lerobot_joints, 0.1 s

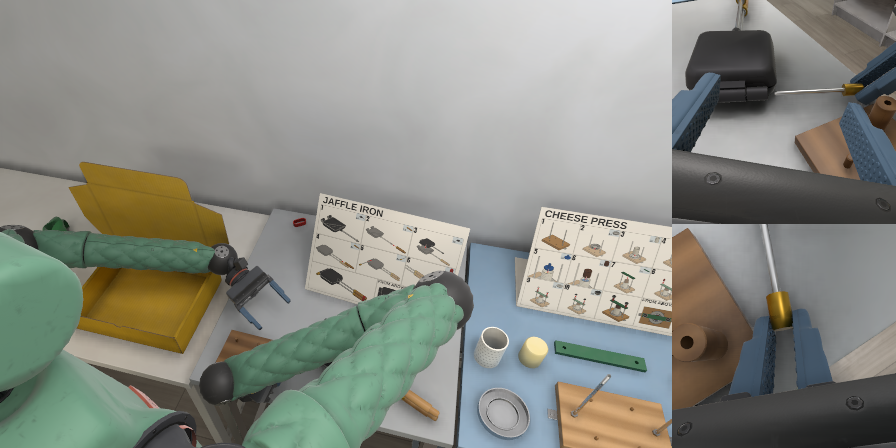R joints 76 15 -131 131 -152 101 139, 434 -17 27, 57 -18 -80, -17 -98 10, 15. L joints 42 52 -75 110 -46 46 -104, 563 62 102, -25 -93 -27, -93 31 -20, 90. Torso joints 842. Base. Camera 45 -408 1136, 61 33 -72, 46 -89 -1
{"right_j1.pos": 75.8, "right_j2.pos": 14.6, "right_j3.pos": -130.7, "right_j4.pos": 131.1, "right_j5.pos": -151.7, "right_j6.pos": 100.7, "right_j7.pos": 139.5, "right_grip.pos": 13, "left_j1.pos": 42.5, "left_j2.pos": 51.7, "left_j3.pos": -75.0, "left_j4.pos": 109.5, "left_j5.pos": -45.7, "left_j6.pos": 45.8, "left_j7.pos": -103.8, "left_grip.pos": 82, "t1.pos": 842.4, "forward.pos": 0.0, "left.pos": 0.0, "turn_left.pos": 0.0}

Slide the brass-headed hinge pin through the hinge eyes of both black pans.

{"right_j1.pos": 75.7, "right_j2.pos": 14.7, "right_j3.pos": -130.7, "right_j4.pos": 130.8, "right_j5.pos": -151.6, "right_j6.pos": 101.0, "right_j7.pos": 139.6, "right_grip.pos": 0, "left_j1.pos": 42.5, "left_j2.pos": 51.7, "left_j3.pos": -75.0, "left_j4.pos": 109.5, "left_j5.pos": -45.6, "left_j6.pos": 45.8, "left_j7.pos": -103.8, "left_grip.pos": 82, "t1.pos": 842.4, "forward.pos": 0.0, "left.pos": -0.1, "turn_left.pos": 0.0}
